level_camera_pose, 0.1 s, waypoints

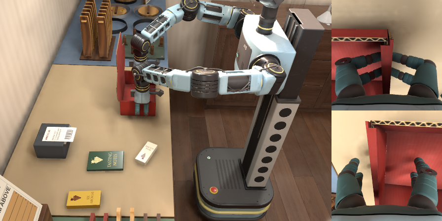R -76 949 1302, -1 100 9, 7 9 -99, 112, tips 19 -66 131, 19 66 131, -19 66 131, -19 -66 131. L -55 964 1083, 0 100 0, 1 0 -100, 8, tips 19 11 109, 19 -12 109, -19 -12 109, -19 12 108. Base. Camera 1803, 3 66 75, 100 -5 0
R481737575499600509507509401112t500500500i500500500m500500500r500500500 L486741521500600500501500400008t500500500i500500500m500500500r500500500 B500500500

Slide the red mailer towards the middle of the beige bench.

R481737576500600509506509401112i500499500 L486741521500600501501501400033t500514500i500487500m500486500r500514500
